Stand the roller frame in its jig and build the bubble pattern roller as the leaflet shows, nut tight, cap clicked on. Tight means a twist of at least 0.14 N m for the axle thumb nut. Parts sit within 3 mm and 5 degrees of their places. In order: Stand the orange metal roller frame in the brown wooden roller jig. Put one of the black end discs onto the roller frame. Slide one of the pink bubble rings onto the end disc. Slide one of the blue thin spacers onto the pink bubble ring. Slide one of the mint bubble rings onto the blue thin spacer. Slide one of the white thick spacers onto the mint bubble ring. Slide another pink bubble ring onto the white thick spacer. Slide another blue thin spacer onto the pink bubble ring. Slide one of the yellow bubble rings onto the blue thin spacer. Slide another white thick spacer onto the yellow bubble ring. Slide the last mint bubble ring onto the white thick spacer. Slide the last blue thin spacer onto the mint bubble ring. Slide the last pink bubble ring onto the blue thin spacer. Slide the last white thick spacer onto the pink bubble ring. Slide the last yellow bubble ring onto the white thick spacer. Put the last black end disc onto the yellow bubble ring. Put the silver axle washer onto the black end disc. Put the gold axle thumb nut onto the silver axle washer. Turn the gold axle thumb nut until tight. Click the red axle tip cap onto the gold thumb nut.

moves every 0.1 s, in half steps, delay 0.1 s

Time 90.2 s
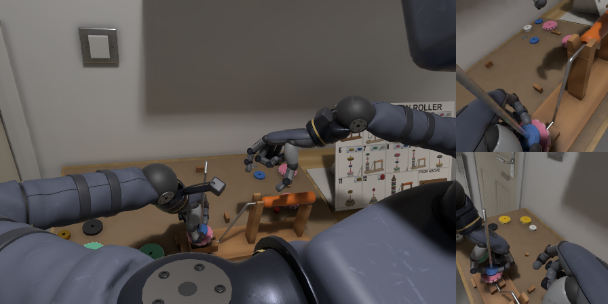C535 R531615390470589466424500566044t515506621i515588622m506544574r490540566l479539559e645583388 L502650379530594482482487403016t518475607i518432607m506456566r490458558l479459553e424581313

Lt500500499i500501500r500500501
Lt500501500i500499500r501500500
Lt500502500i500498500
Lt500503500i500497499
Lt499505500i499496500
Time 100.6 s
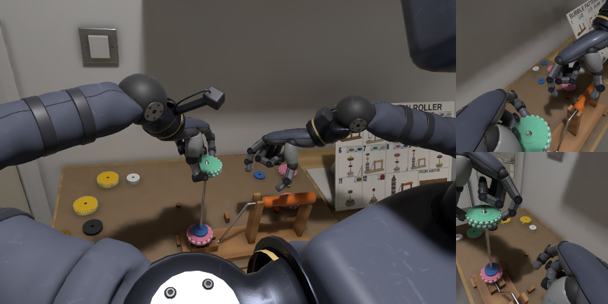C535 R531615390470589466424500566044t515506621i515588622m506544574r490540566l479539559e645583388 L501605380538592488480495402035t517487612i516420611m506455563r490457556l478458551e420560305

hold
hold
L500506500
hold
hold
L499500496506498499500
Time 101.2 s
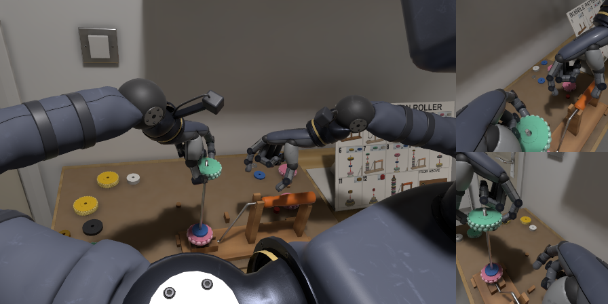C535 R531615390470589466424500566044t515506621i515588622m506544574r490540566l479539559e645583388 L501606380538592488480496402035t517488612i516420611m506455562r490457556l478458551e420561305

L499494496513498498500
L499490496511500498500
L498488498
hold
L502496500
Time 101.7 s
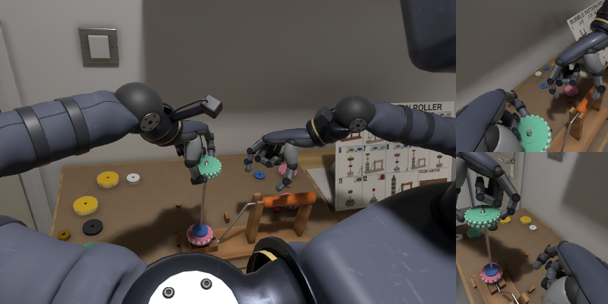C535 R531615390470589466424500566044t515506621i515588622m506544574r490540566l479539559e645583388 L501604379539592494481502402035t517488612i516420611m506455562r490457556l478458551e419562302

hold
hold
L502494498501500506500
L504490499502500513500
L504500499502500511500
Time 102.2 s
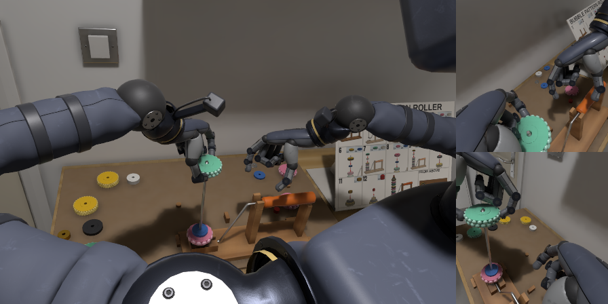C535 R531615390470589466424500566044t515506621i515588622m506544574r490540566l479539559e645583388 L501603379536593494480502402035t517488612i516420611m506455562r490457556l478458551e419561303

L502514500
L500520500
L500518500
L500512498
hold
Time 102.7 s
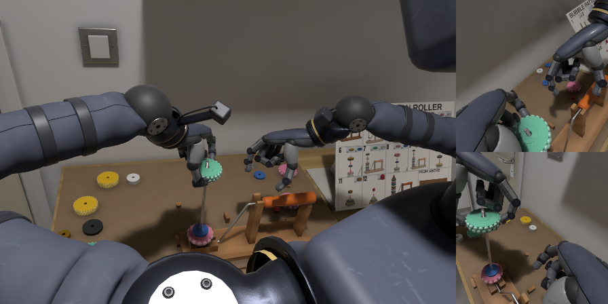C535 R531615390470589466424500566044t515506621i515588622m506544574r490540566l479539559e645583388 L502606379533594495480502402035t517488612i516420611m506455562r490457556l478458551e420561304

hold
hold
L500516500500500498500i501513498
L498534502499500494500t500487498i500511498
L498556500498500491500t500488498i500510498
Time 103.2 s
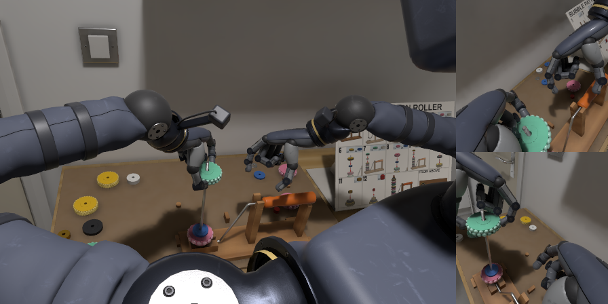C535 R531615390470589466424500566044t515506621i515588622m506544574r490540566l479539559e645583388 L502609379534594495480502402035t517487612i516420612m506455562r490457556l478458551e420562304

L498572500498500491500t500489498i501510498e497526495
L498580500499500494500
L498578502t500490499i501509499
L500578500
L500578500t500491499
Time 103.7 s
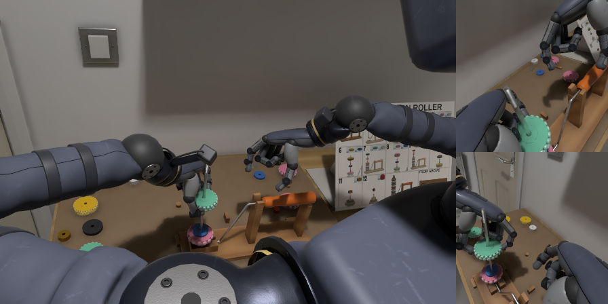C535 R531615390470589466424500566044t515506621i515588622m506544574r490540566l479539559e645583388 L501628379539592494480502402035t517487612i515420612m506455562r490457556l478458551e419570304

L498578498
L498574498i501509498
L500554500
L500530500
L500512500
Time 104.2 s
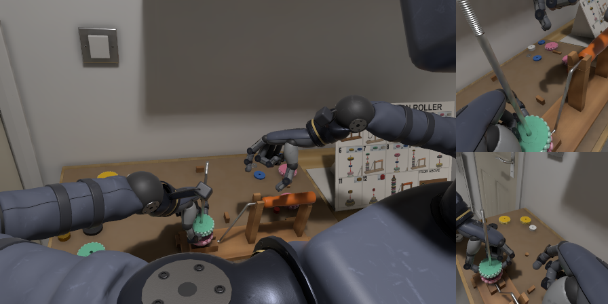C535 R531615390470589466424500566044t515506621i515588622m506544574r490540566l479539559e645583388 L501646379539592494480502402035t517487612i515419612m506455562r490457556l478458551e421580305

hold
hold
Lt499493499i501506499
Lt500498500i500502500
Lt500501501i500499501
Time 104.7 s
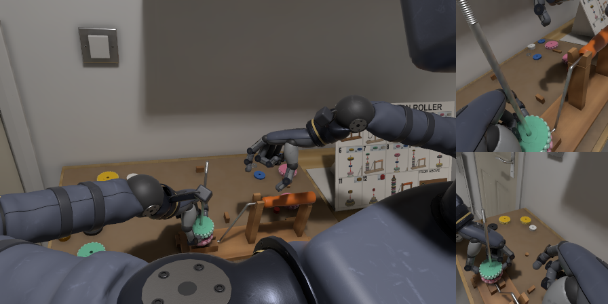C535 R531615390470589466424500566044t515506621i515588622m506544574r490540566l479539559e645583388 L501647379539592494480502402036t516488612i515419612m506455562r490457556l478458551e421581305

Lt501502504i500498504
Lt500503505i500497506
Lt500504507i500498507
Lt499503505i500497506m500501505r500502503l500501501
Li500498503m500501506r500501503l501502505
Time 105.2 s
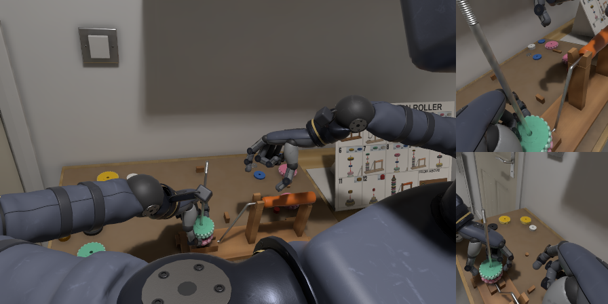C535 R531615390470589466424500566044t515506621i515588622m506544574r490540566l479539559e645583388 L501646379539592494480502402043t517493619i515415620m506455563r490457556l478458551e421581305

Li500498501m500500507r500502507l500501504
Lt499501500m500500506r500500504l500501503
L498498500m500500505r500500504l500500502
L487490504r500500502
L470478506m500500502r500500502l500500502e492472488
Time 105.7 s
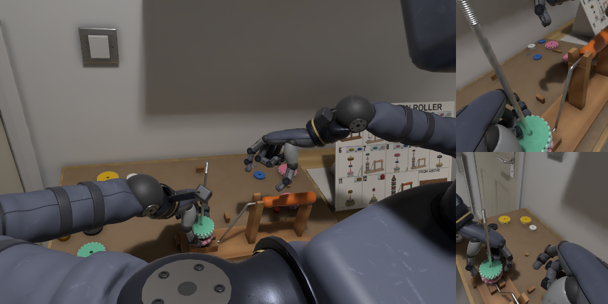C535 R531615390470589466424500566044t515506621i515588622m506544574r490540566l479539559e645583388 L501646379539592494480502402045t515494621i515412622m506456573r490459563l478460556e421581305

L445462507500496500500e487458473
L425454507500492500500r500501501l500500502
L422470493500482498500r500501501
L427492475500470498500r500501501
L440508465500462498500
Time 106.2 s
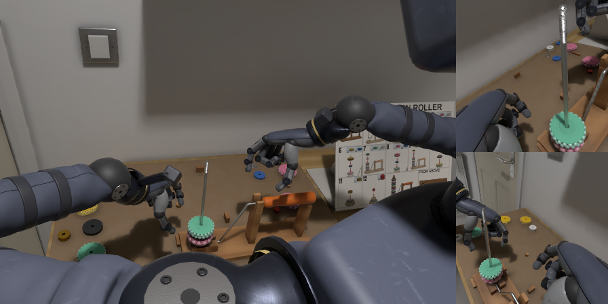C535 R531615390470589466424500566044t515506621i515588622m506544574r490540566l479539559e645583388 L485638379540591498490502401045t515494621i515412622m506456574r490460565l478460559e418573295

L448516465500460498500l501501501
L452520464500460498500
L452520464498462498500
L452518464500462498500
L452520464500462498500
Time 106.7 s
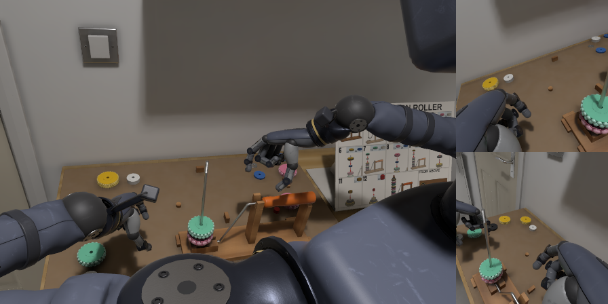C535 R531615390470589466424500566044t515506621i515588622m506544574r490540566l479539559e645583388 L471642370540591513526502403045t515494621i515412622m506456574r490460566l479461560e416574277

L455520462500460498500
L454518464500460498500
L454518464500462498500
L454520464500462498500
L454520464500460498500
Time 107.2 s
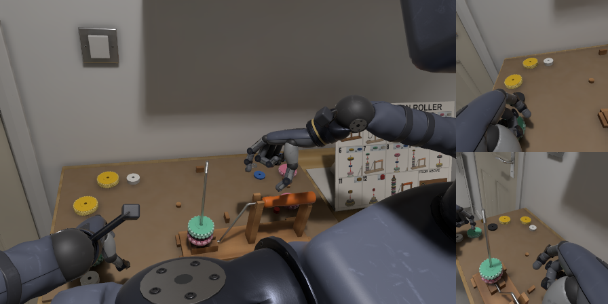C535 R531615390470589466424500566044t515506621i515588622m506544574r490540566l479539559e645583388 L458647361535590527558502419045t515494621i515412622m506456574r490460566l479461560e418573265

L454520464498460498500
L454520464498462498500
L456520465500462498500
L465516473500470498500
L475510481500480500500
